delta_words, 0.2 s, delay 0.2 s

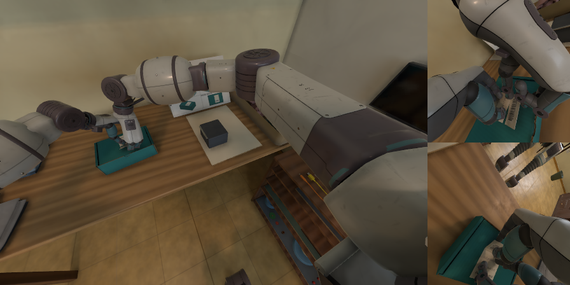R -374 487 432, -52 82 25, 36 48 -80, 5, tips 21 41 153, 24 77 155, 9 55 92. L -423 500 466, 1 100 3, -22 3 -97, 25, tips 22 -34 153, 30 -78 153, 6 -81 154. Base. Camera 594, 0 75 66, 100 0 0

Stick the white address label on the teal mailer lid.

R left 1 down 3 away 4 tipaway 0 close 1t500500500i500498500m500500500 L down 10 away 2 tipaway 1 open 6t499502501i500495502m499498501 B500500500
